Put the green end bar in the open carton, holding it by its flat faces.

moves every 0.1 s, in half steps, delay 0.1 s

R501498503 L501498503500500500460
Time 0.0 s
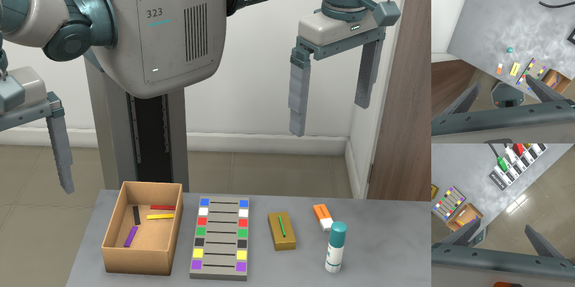C536 R431622381500600500417500444128e369553441 L540624434500600500417500444128e582571507

L494514501500506500460
L482538498500518500460
L468570494500528500460
L457594489500532500460
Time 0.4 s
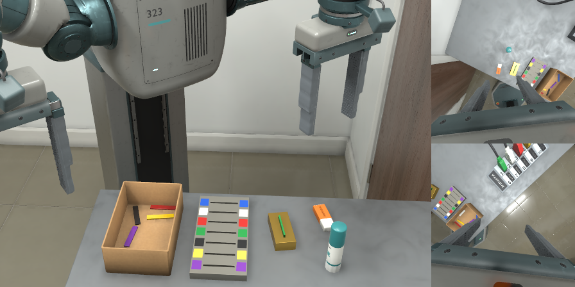C536 R431622381500600500417500444128e369553440 L538627434500600500414500448062e582572506

L451612487499534502478e493562462
L448620488499534502500
L450624489499534502500
L453624488500534500500
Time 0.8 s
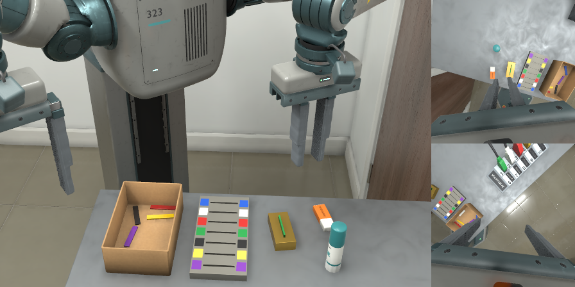C536 R431622381500600500417500444128e369553440 L531644431500600500406500465026e581581501

L459616490498536499500
L469604492498536499500
L479584496497530501500e493552478
L486564500499520502500e498538489
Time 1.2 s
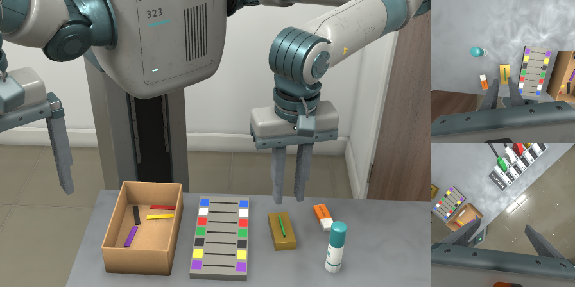C536 R431622381500600500417500444128e369553441 L525663429500600500401501484026e579592495

L493540503
L498522503
L501510503500502500500
hold
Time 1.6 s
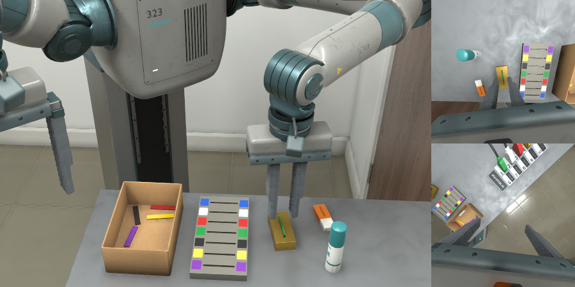C536 R431622381500600500417500444128e369553441 L523670429500600500400500490026e579597494

hold
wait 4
L501496506
hold
hold
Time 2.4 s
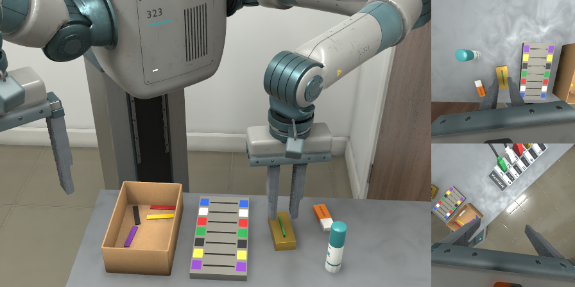C536 R431622381500600500417500444128e369553441 L523670429500600500400500491026e579597493

hold
L501500503
L499514502
L500528500498502499500
L499536502
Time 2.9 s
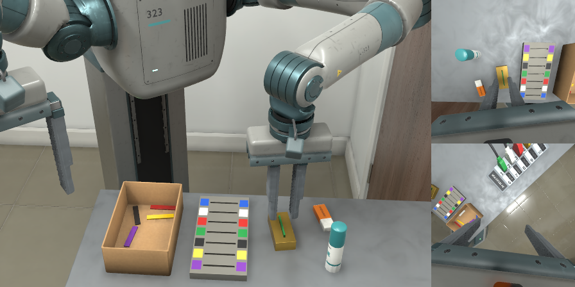C536 R431622381500600500417500444128e369553441 L523671429500600500400500491026e579598494

L502532501
L501524503
L501516503
hold
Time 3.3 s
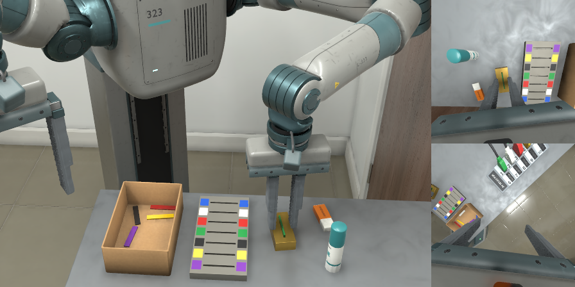C536 R431622381500600500417500444128e369553441 L523676429500600500400500492026e579601493

hold
hold
hold
L501498503500500500474
hold
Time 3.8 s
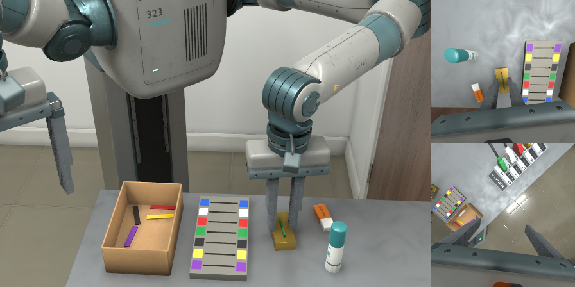C536 R431622381500600500417500444128e369553441 L523677429500600500400500492026e579602493

hold
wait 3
L501490503
L501478503
L496458502500502500500
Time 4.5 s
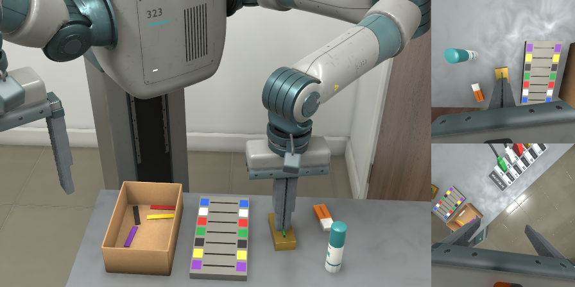C536 R431622381500600500417500444128e369553441 L523677429500600500400500492002e579602493

L486440503500506500500
L463422502500508500500
L435414501500510500500e454448482
L405420500500510500500
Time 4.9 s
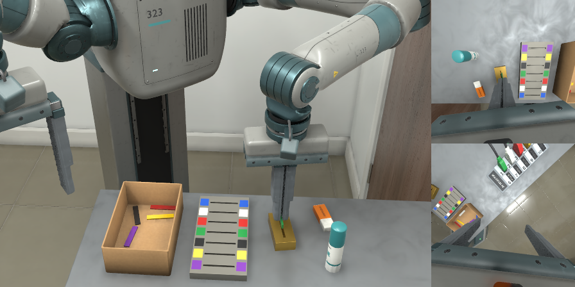C536 R431622381500600500417500444128e369553441 L522671429500600500400500493002e578597493

L385436501500508500500
L370456502502508501500
L366472501499508502500
L364486500499510502500
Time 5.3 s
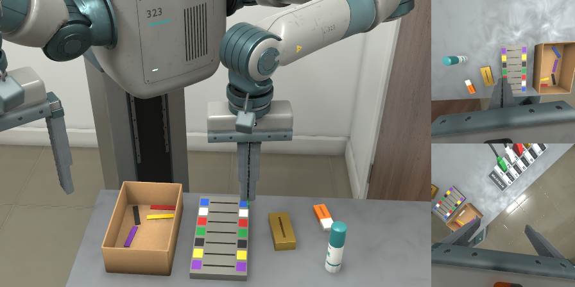C536 R431622381500600500417500444128e369553440 L508659429501600500400501498002e566590487

L363496502499510502500e396496459
L363506502500510500500
L366512501500508500500
L380520501499508502500
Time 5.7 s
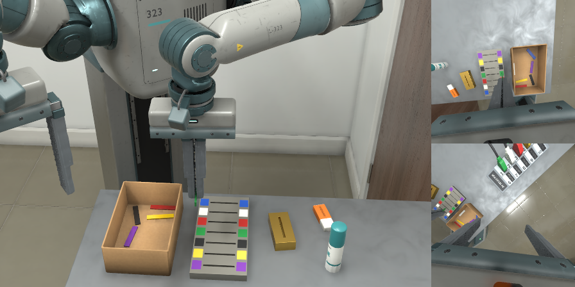C536 R431622381500600500417500444128e370553440 L486657428500600500400500503002e550589481

L400522500499508502500
L430520502
L456514502
L477508502
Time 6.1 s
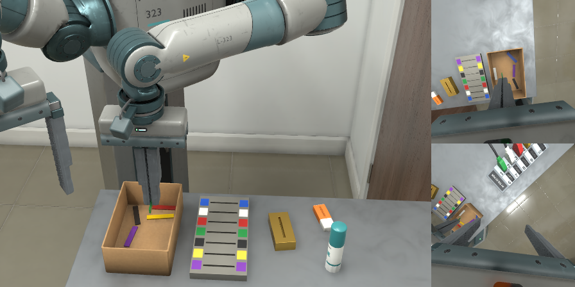C536 R431622381500600500417500444128e370553441 L466661428500600501400500508002e536591476

hold
hold
hold
hold
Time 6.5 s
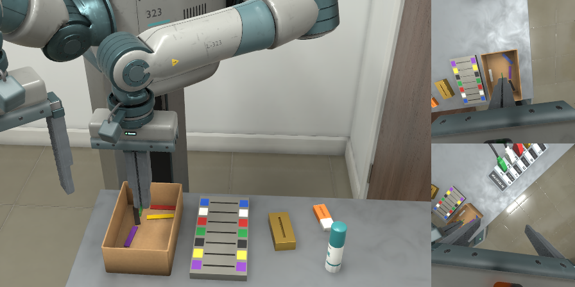C536 R431622381500600500417500444128e370553441 L463662428500600500400500509002e534592476

L499530504
L499560504e502532494
L501582506498500499500
L501582503
L501568503
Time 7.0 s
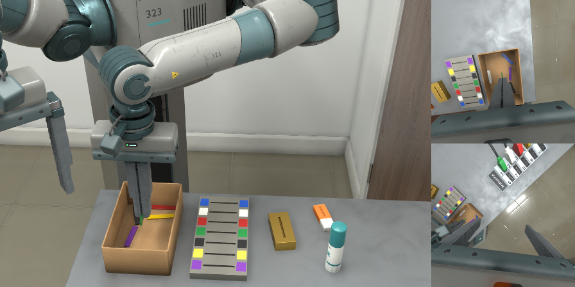C536 R431622381500600500417500444128e370553441 L463669428500600500400500509002e534596475

L501550503
L501532503
L501518503
hold
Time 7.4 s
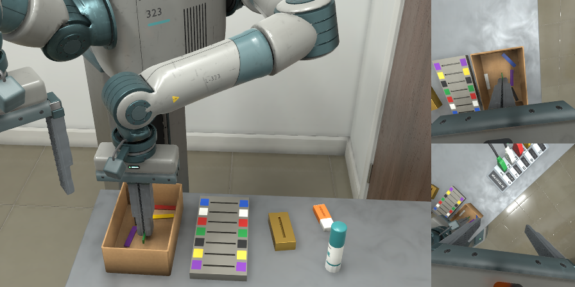C536 R431622381500600500417500444128e370553440 L463678428500600500400500509002e534601474

hold
hold
hold
L501498503500500500524
hold
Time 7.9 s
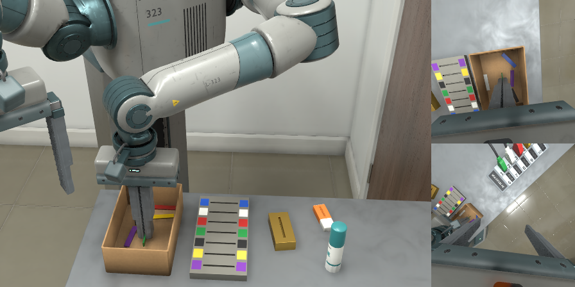C536 R431622381500600500417500444128e370553440 L463680428500600500400500509002e534602474

hold
hold
L501486503
L501462503
L501428503
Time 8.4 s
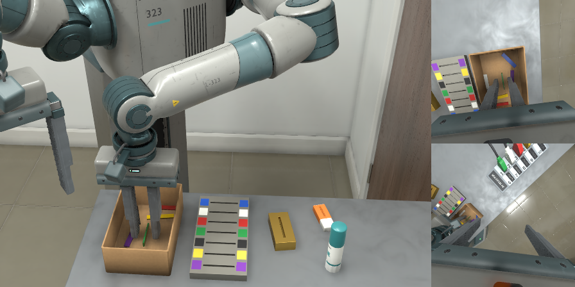C536 R431622381500600500417500444128e370553440 L463680428500600500400500509026e534602474

L501392503e495440511
L502372504e493430515
L501368503e487428516
L499394504502502501500e489444514
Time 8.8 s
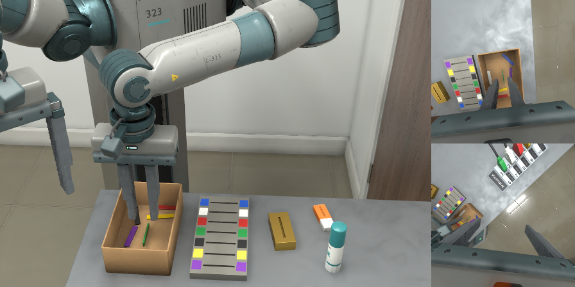C536 R431622381500600500417500444128e370553440 L463666428500600499400500509026e534594475

L499434504e488468507
Le493488503
L501488503500500500500
hold
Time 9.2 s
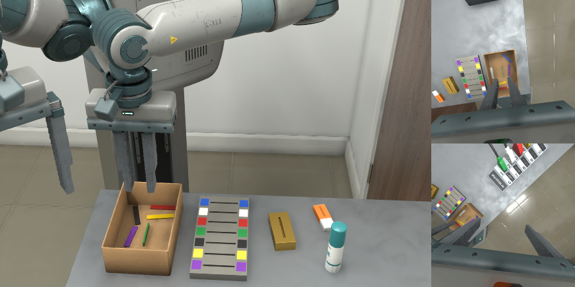C536 R431622381500600500417500444128e370553440 L463653428500600500400500509026e533587477

hold
hold
hold
hold
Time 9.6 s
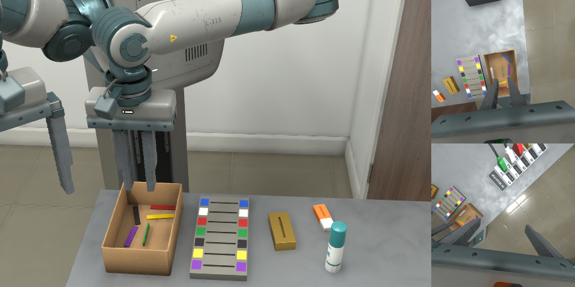C536 R431622381500600500417500444128e370553441 L463652428500600500400500509026e533586477

hold
hold
hold
hold
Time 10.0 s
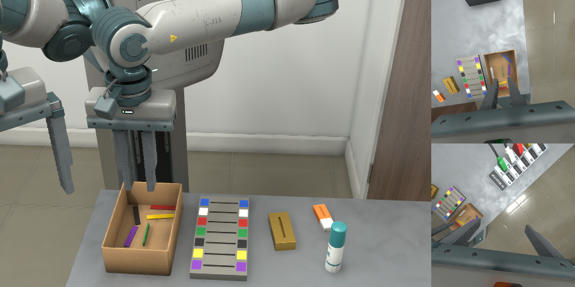C536 R431622381500600500417500444128e370553441 L463652428500600500400500509026e533586477

hold
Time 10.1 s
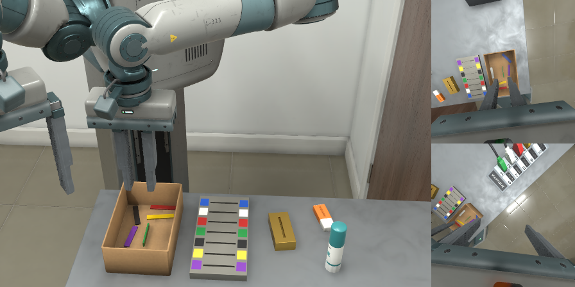C536 R431622381500600500417500444128e370553441 L463652428500600500400500509026e533586477

hold
hold
hold
hold
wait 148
done
